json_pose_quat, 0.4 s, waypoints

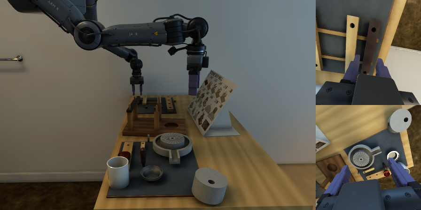R 631 -119 314, 0 0 -100, 0 -100 0, 94. L 169 581 72, 0 0 -100, -97 -25 0, 41. Base. Camera 700 -951 528, -23 92 -32, 97 24 -1
{"right": {"position": [0.631, -0.119, 0.314], "rotation": [0.000, 1.000, 0.000, 0.000], "gripper": 0.094}, "left": {"position": [0.169, 0.581, 0.072], "rotation": [0.001, -0.791, 0.612, 0.000], "gripper": 0.041}, "base": [0.000, 0.000, 0.000]}

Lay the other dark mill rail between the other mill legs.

{"left": {"position": [0.169, 0.580, 0.030], "rotation": [0.002, -0.791, 0.612, 0.001]}}
